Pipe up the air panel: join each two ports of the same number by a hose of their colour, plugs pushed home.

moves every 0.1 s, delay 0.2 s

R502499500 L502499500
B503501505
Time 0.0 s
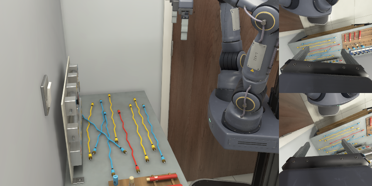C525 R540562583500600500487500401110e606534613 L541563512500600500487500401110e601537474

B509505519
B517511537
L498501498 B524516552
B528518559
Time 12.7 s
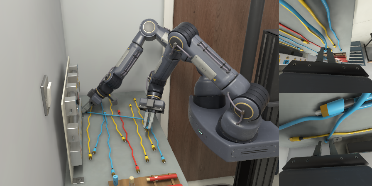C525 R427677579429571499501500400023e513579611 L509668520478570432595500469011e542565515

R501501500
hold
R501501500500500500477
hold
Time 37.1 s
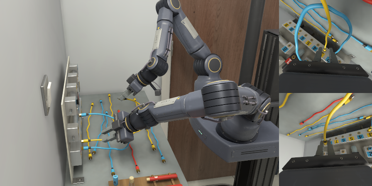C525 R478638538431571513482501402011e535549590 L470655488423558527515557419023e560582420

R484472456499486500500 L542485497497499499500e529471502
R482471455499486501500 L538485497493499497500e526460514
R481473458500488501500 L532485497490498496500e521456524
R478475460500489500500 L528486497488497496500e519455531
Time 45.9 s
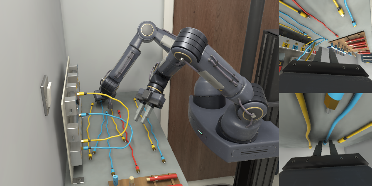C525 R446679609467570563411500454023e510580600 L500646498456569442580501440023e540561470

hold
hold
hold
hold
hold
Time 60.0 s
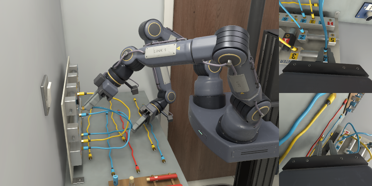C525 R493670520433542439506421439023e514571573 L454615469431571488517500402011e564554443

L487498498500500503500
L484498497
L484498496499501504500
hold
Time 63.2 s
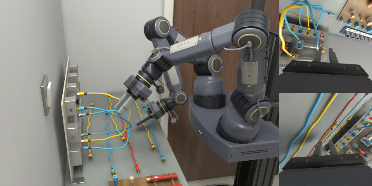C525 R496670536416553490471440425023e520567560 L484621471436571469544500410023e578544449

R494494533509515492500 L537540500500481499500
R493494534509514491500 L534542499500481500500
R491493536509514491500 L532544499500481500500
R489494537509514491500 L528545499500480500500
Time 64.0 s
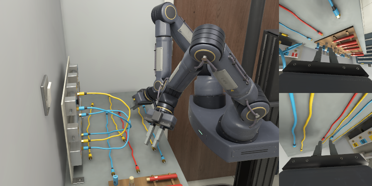C525 R488665566441569542427476437023e529554575 L512659470465571438587499451023e547558458

R483500527508512489500 L491523496500481501500
R483503521507511490500 L479513494500483500500
R483506515506509492500 L470503494500487500500
R483511507 L472499495501491500500
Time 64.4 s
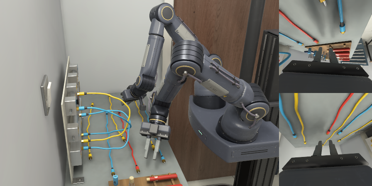C525 R480665578461571559414495450023e525557578 L508670468483570431597500476023e536569461

R484512500501501499500 L480499496501493500500
R490508498 L490499497500496501500
L497499499
hold
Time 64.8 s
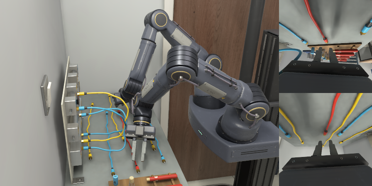C525 R474669579467571562412500453023e520562577 L499670466491571430599500487023e534572461

R501499500
hold
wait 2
R501510500 L501511501
R501520500 L500521501500500499500
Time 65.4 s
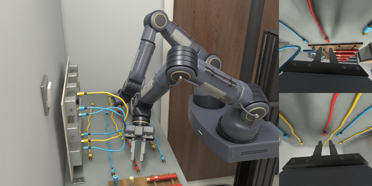C525 R473670579467571562412500453023e520563577 L498669466490570430599501486023e534572461

R500523500 L500523501e488519501
R501519500 L501518500
R502510500 L502511500
hold
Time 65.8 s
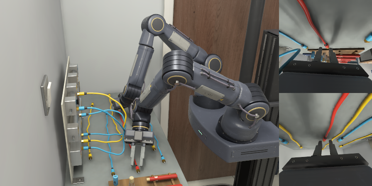C525 R473677579467571562412500453023e516567574 L498676466490570430599500486023e531577462

R501501500
R501501500500500500477 L501501501501499500477
hold
hold
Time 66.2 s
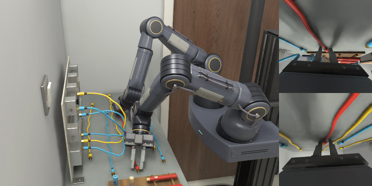C525 R473679579466570563412500453023e515569573 L498679466490570430599500486023e529579462

L499501501500500500500
L499501500
hold
hold
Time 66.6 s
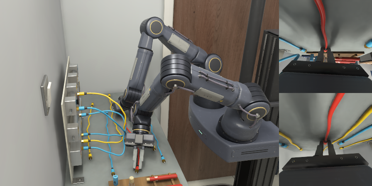C525 R474679579467570563412500453012e515569573 L498679467491570430599500487011e529579462

R500501500499500500500
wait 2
R502490500 L502490500
R506479501 L506479501
R513470502 L513470503
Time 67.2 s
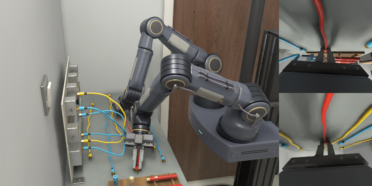C525 R474679579467570563412500453011e515569573 L498679467490571430599500487011e529579462

R518468503 L519469504500501499500
R518470500500499500500 L528479505500505499500e515481495
R516474496500498500500 L534491505500509500500
R512478492501496499500 L527495504502513501500
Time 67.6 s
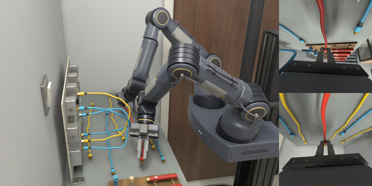C525 R479666580466571562412499453011e522560577 L504667468489571430599500485011e535570461

R511481490501495499500 L518492504506516502500
R509485487500495500500 L507489502508516503500
R508487484500494500500 L499486499508516504500
R506489482500493499500 L491484498508517504500
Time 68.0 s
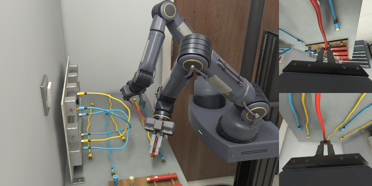C525 R484658576463571560415500447011e529553580 L514664470474574438593504465011e543562458

R505490481500492499500 L486483497509517504500
R504492479500491500500 L480484496509516504500
R503494479500491500500 L476486495509516505500
R502496479499491499500 L472488495509516505500
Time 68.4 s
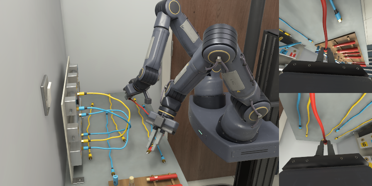C525 R486653568457571556421501438011e533550579 L509657469456579457582515444011e558554449

R501496478499491499500 L470489495509516506500
R501497478499491499500 L469492495509516506500
R500498477500490499500 L468495495509516507500
R500498478500490500500 L468499497509516507500
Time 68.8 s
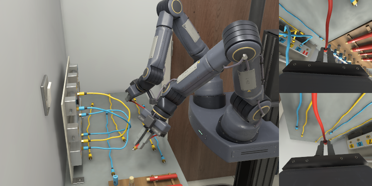C525 R487651558451572549430501428011e534549577 L497653466442579479565529429011e571550443

R500498479499491500500 L469503499509515508500
R499498479499491499500 L470508501509514509500
R499498479499491499500 L471512503509514510500
R499499481499492499500 L473515506510513511500
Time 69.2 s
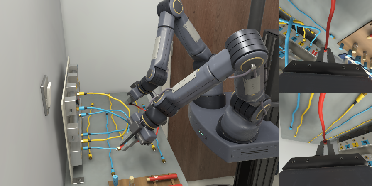C525 R487651549445573541441502419011e535549574 L483653465432573504543544422011e572554436

R499499483499492499500 L475516507511511512500e499574448
R499499483499492499500 L475515506512508511500e500578456
R499499484499493499500 L474512505511506510500e498571470
R499499486499494499500 L473506502506504506500e490541490
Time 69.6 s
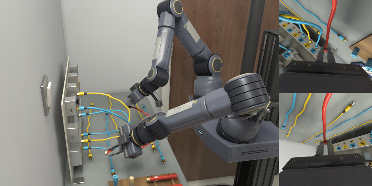C525 R486650540442574533452502412011e534550572 L471660467424560527521561424011e570577417

R499500488499494499500 L474502499502501502500e483514504
R500499493 L483499500e486499507
L495499500e495499503
hold
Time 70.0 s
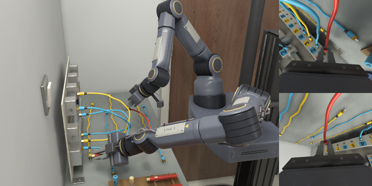C525 R485650534440575527460501408011e534550571 L459663467422552535513568428011e565595412

hold
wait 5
R500500502
hold
hold
